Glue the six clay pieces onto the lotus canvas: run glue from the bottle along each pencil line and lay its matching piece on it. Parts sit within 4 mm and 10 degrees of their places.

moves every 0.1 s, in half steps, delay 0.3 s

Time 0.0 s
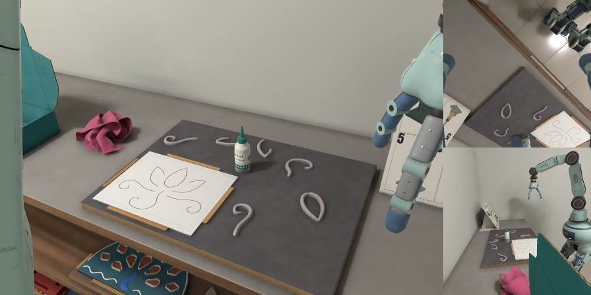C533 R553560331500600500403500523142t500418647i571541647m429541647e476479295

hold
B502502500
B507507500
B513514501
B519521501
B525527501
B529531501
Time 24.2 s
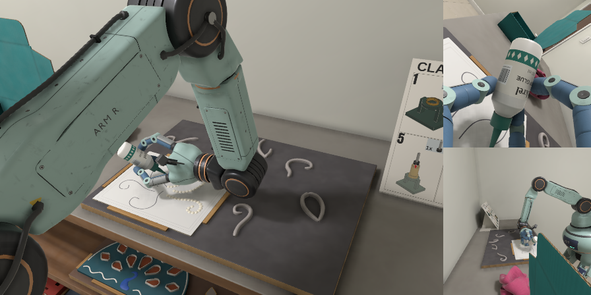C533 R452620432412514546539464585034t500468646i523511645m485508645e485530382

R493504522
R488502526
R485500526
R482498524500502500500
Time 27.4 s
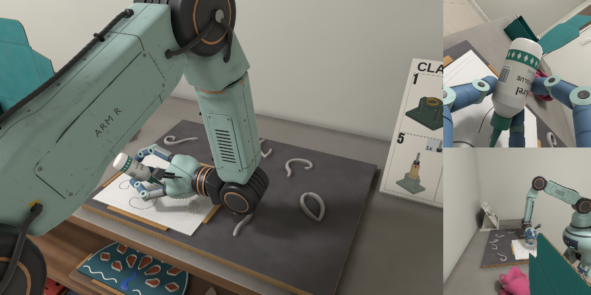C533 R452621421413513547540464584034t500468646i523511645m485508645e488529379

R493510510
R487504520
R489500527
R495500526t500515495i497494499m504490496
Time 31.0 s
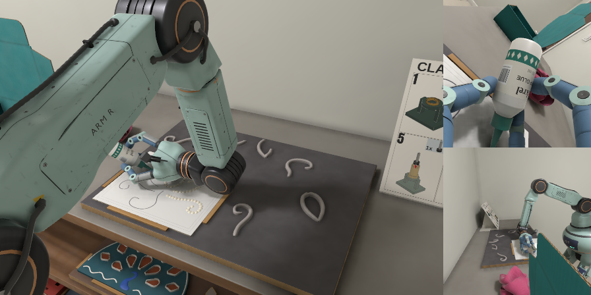C533 R442624439413513547540463584034t500468646i523511645m485508645e479534387

R506498472
R511500473
R517500475
R520500477
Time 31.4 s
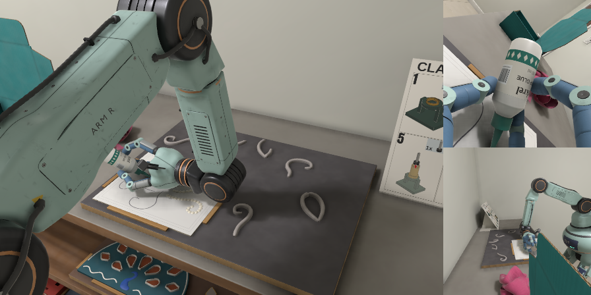C533 R442624432413514547539463584034t500468646i523511645m485508645e481532385

R521500479
R521498483
R513492490
R506486495
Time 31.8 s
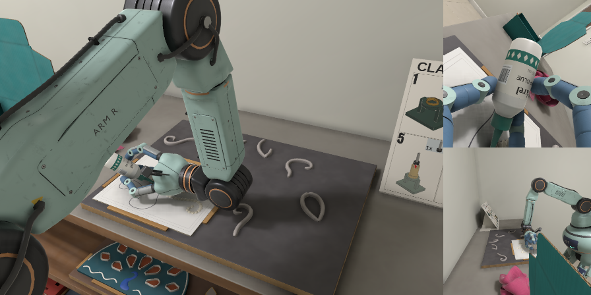C533 R445624427413513547539463584034t500468646i523511645m485508645e484532383

R512490484
R521496473
R515498481
hold
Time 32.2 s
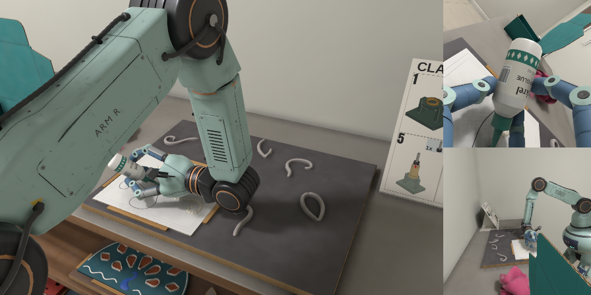C533 R448622424413513547539463584034t500468646i523511645m485508645e486530381

R500500500
hold
hold
hold
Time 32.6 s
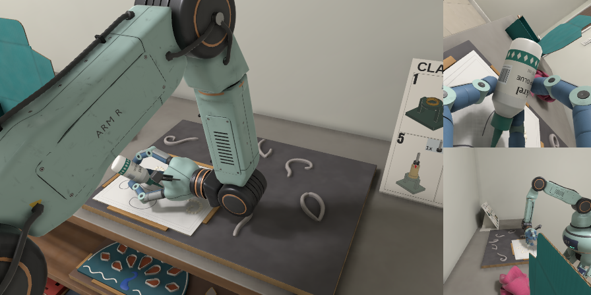C533 R451622421413514547539463584034t500468646i523511645m485508645e488529379

R500510500500500503500
R498516499
R492512491
R488504483
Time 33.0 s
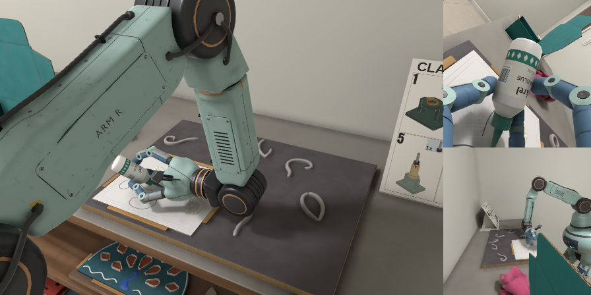C533 R451622421413513547539463584034t500468646i523511645m485508645e489531379

R487500477
R491500476
R495500474502500501500
R499500472
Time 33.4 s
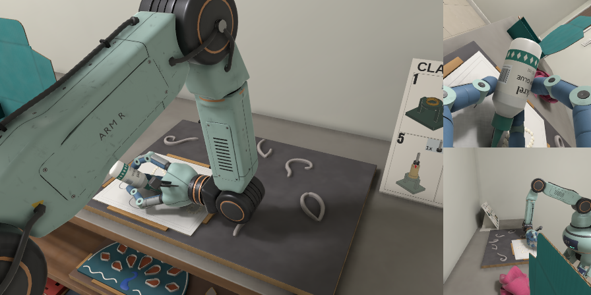C533 R449624418412512547540464584034t500468646i523511645m485508645e489531379

R498500473
R497498475
R491498478
R486500479
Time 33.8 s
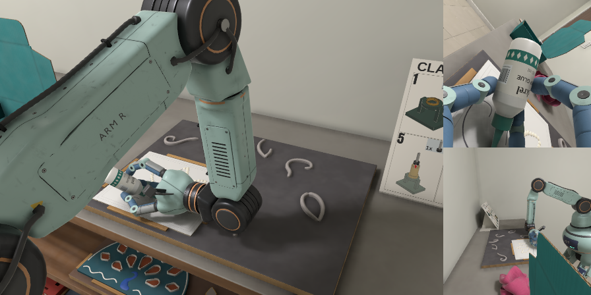C533 R448624412413512547540463584034t500469646i523511645m485508645e491531378

R481500483
R478500489
R475500493
R472500497
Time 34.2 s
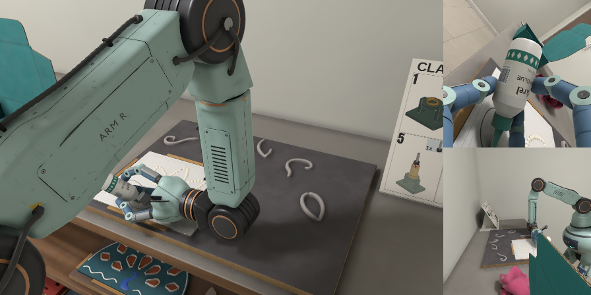C533 R446624407413512547540463584034t500468646i523511645m485508645e491530377

R473500502
R474500508
R475500513
R476500515
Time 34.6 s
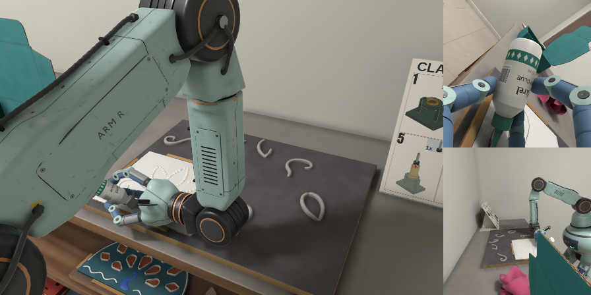C533 R440624406413512547540463584034t500468646i523511645m485508645e488530379

R481500518
R487500520
R494500521
R500498520
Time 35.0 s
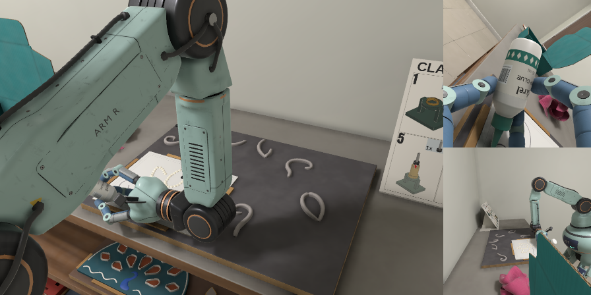C533 R435624409412512547540463584034t500468646i523511645m485508645e485530381

R505498519
R509500517
R512500511
R512500504
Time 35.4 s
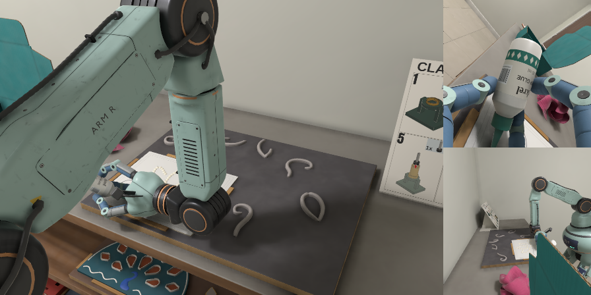C533 R434624414412512547540463584034t500468646i523511645m485508645e482530383

R518500493
R521500489
R514492491
R507484498
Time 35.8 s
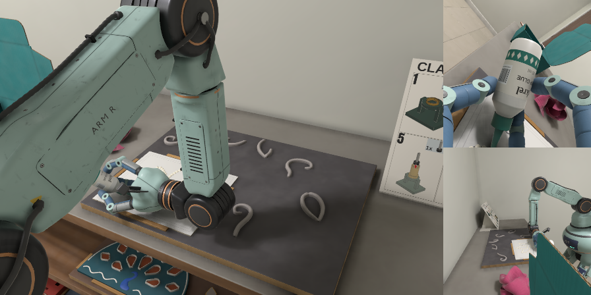C533 R436624416412512547540463584034t500468646i523511645m485508645e483530383

R513484513
R525490527
R531500531i495495498
R531508529
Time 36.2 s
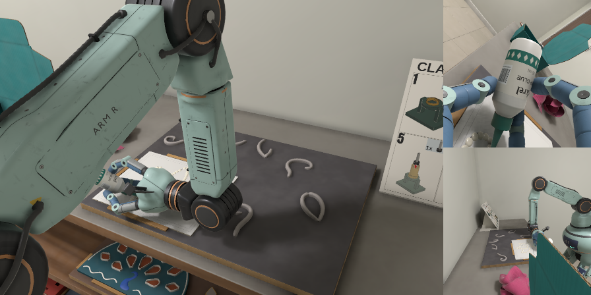C533 R439622414413512547540463584034t500468646i523511645m485508645e485528381

R518512516
R505516506
R489512504
R478504509
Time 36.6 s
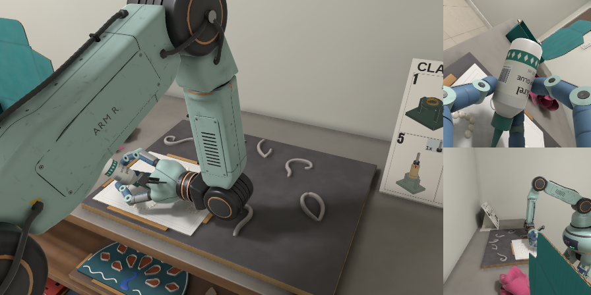C533 R446622420412512547540463584034t500469646i522512645m484508645e486530381

R473500512
R473498515
R477498517
R477500520
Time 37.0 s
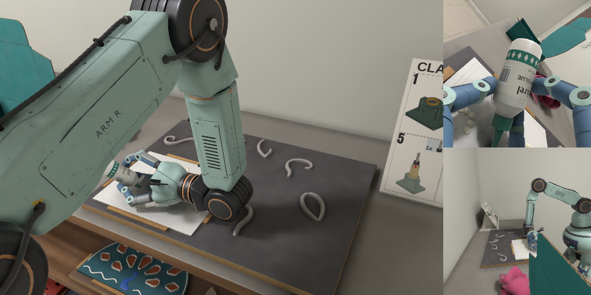C533 R443624422412512547540463584034t500469645i523512645m484508645e484532383

R480500520
R480500520
R481500521
R480500520
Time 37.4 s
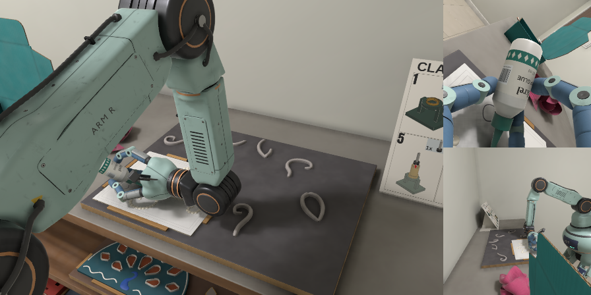C533 R438624426412512547540463584034t500469645i522512645m484508645e481532385

R478500516
R476500512
R475500506
R477500500
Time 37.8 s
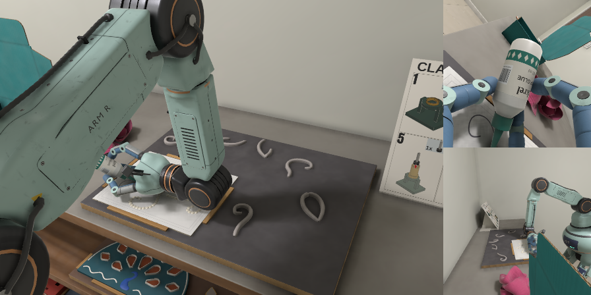C533 R434624430412512547540463584034t500469645i522512645m484508645e477532387

R479500494
R482500491
R484500485
R486500482
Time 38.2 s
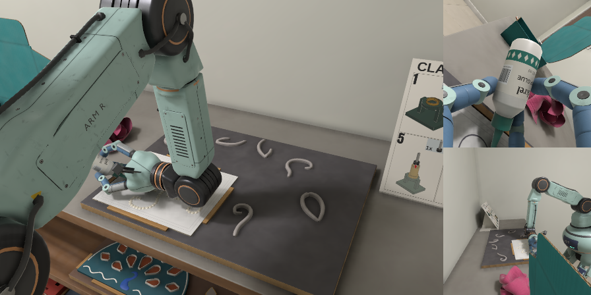C533 R428624431412512547540463584034t500469645i522512645m484508645e473531389

R493498480
R499498479
R505500481
R509500484
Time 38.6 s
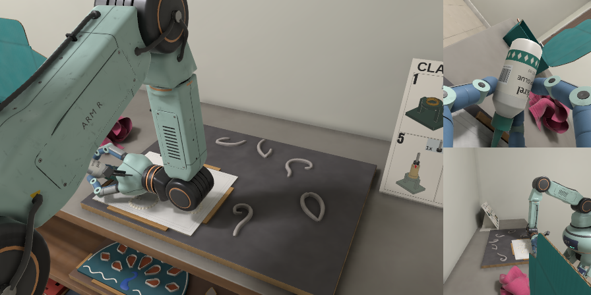C533 R425624428413512547540463584034t500469645i522512645m484508645e472531389

R513500490
R516500492
R517500498i496493497m505491496
R516500502
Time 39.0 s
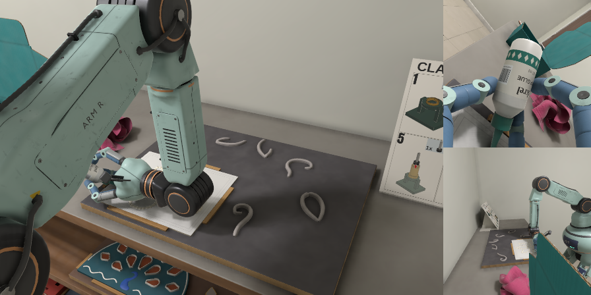C533 R426624424413512547540463584034t500469645i522512645m484508645e474530388

R512500507
R507500510
R501500516
R497498520
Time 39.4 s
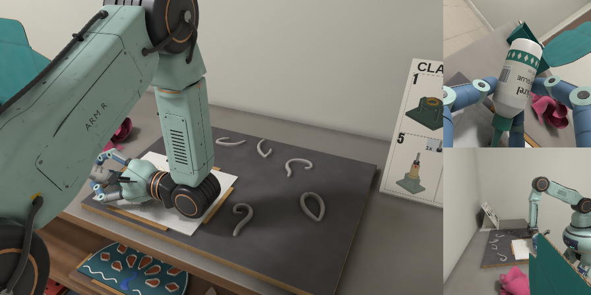C533 R430624424412512547540463584034t500469645i523511645m484508645e476531387

R497486513
R499472504
R500452500
R500440500
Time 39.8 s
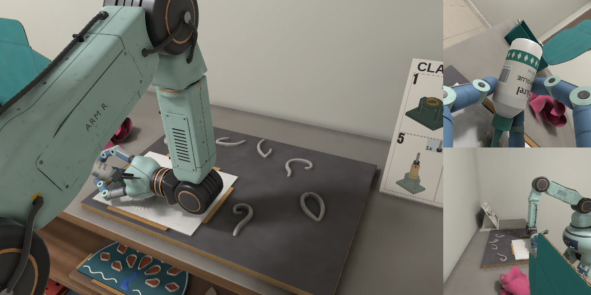C533 R430624427412512547540463584034t500469645i523511645m484508645e475530387

R500460500
R500486500
hold
hold
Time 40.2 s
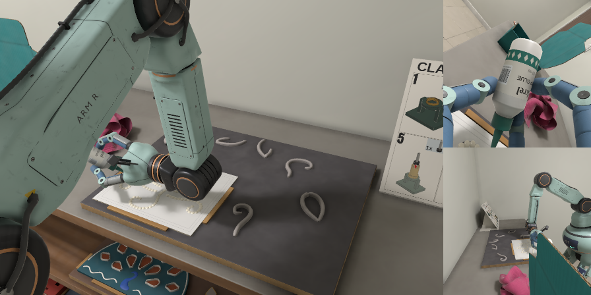C533 R430615428413512547540463584034t500469645i523511645m484508645e473522384

R506494502505502496500
R511488506510504490500
R519486512518504483500
R528488516525506477500
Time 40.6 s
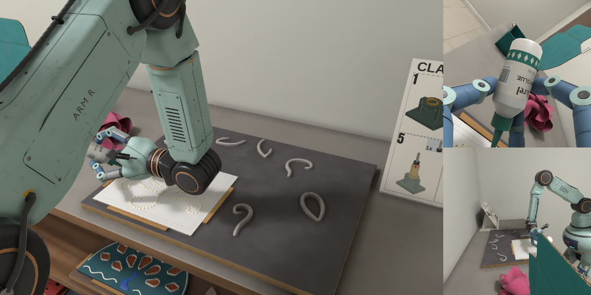C533 R430613428413512547540463584034t500469645i523511645m484508645e473520383

R537492521531506469500
R546494522538508461500
R552496524540508458500
R555496524541506453500
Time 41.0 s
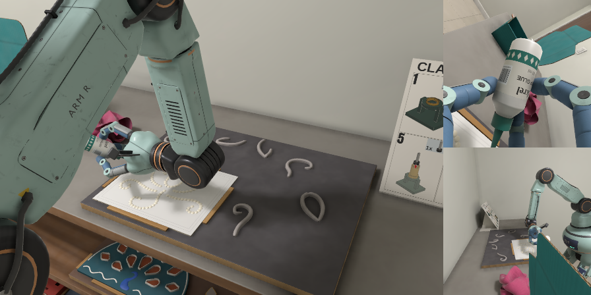C533 R435610431417517553536445575034t500469645i523511645m484508645e473516379

R557498524540506450500
R558498519538506451500
R562498517537504448500
R563500516533502447500
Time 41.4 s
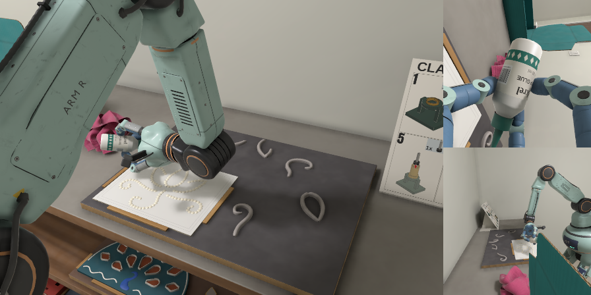C533 R445610436425525562519419555034t500469645i523511645m484508645e474512376

R565500514531502446500
R566498513530502445500
R567500511526500442500
R570500508525498441500
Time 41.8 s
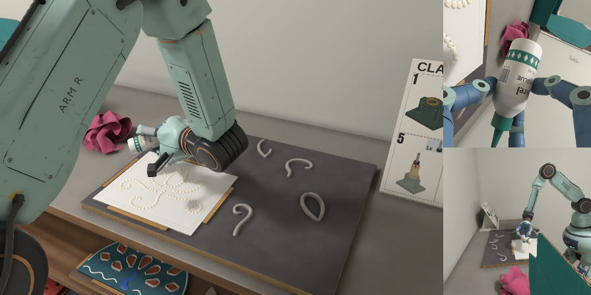C533 R459610440439533572485406530034t500469645i523511645m484508645e475509372

R569500505522498441500
R572502502519498439500
R571504499516496439500
R575504497514494438500
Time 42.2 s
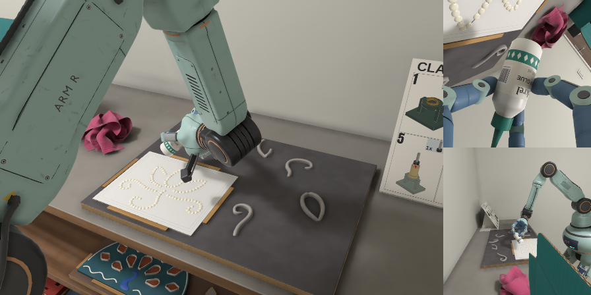C533 R474610442454540579446416511034t500469645i523511645m484508645e477506368

R571508496509494442500
R565512494506496446500
R552516492504496455500
R539520492502496464500
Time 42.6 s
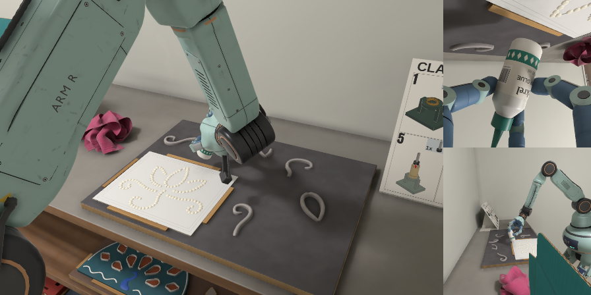C533 R493612442474547584411453499034t500469645i523511645m484508645e479505364

R528522493503498477500
R515522497501498488500
R507514498499500494500
hold
